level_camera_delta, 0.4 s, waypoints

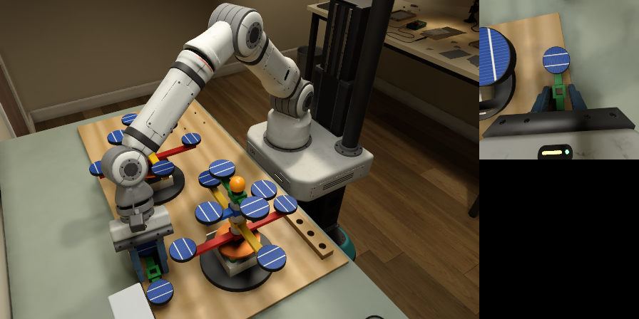R -173 631 430, 17 91 -37, -91 0 -42, 38. Camera 1508, 0 63 78, 100 0 0

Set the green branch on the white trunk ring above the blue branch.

R500500500500500500462
